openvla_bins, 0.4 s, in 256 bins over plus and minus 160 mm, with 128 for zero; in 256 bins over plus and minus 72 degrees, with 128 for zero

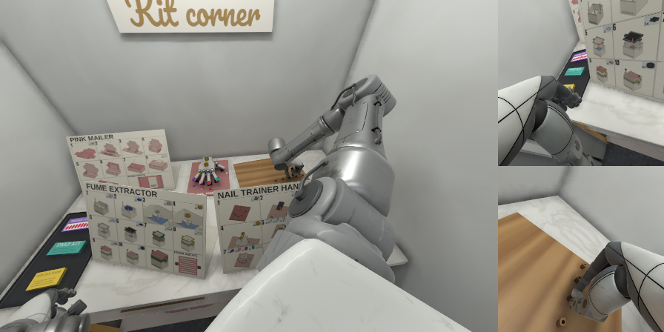R 222 46 885, 0 75 67, 97 -17 19, 2, tips 16 37 134, 17 64 135, 7 47 76, -10 43 68. L -413 356 393, 0 75 66, 80 40 -46, 104, tips 9 10 133, 25 -112 135, 6 -113 135, -11 -113 131. Base. Head -53 41. Camera 660, 0 -75 -66

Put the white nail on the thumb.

103 92 100 128 128 128 0 128 128 128 128 127 128 128 128 124 128 129 125 128 128 128 128 128 128 255 128 128 128 128 128 128 128 128 128 128 128 128 128 128 128 128 128
